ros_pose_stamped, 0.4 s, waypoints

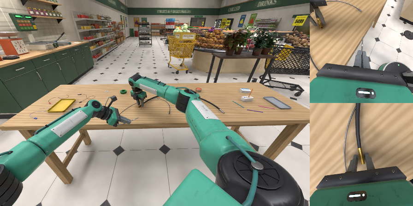R 754 -506 19, 6 -17 -98, -97 -25 -1, 24. L 616 -314 52, -27 -72 -64, -94 35 0, 3. Camera 122 -64 526, 61 -57 -54, -68 -73 0
right_pose: {position: {x: 0.7544, y: -0.5064, z: 0.0187}, orientation: {x: 0.788, y: -0.609, z: 0.075, w: 0.048}}
right_gripper: {position: 0.0244}
left_pose: {position: {x: 0.6159, y: -0.3139, z: 0.0523}, orientation: {x: 0.518, y: -0.744, z: 0.240, w: 0.347}}
left_gripper: {position: 0.0029}

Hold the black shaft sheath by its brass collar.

right_pose: {position: {x: 0.7540, y: -0.5066, z: 0.0165}, orientation: {x: 0.791, y: -0.611, z: 0.004, w: 0.002}}
left_pose: {position: {x: 0.6158, y: -0.3139, z: 0.0524}, orientation: {x: 0.518, y: -0.744, z: 0.240, w: 0.347}}
left_gripper: {position: 0.0000}
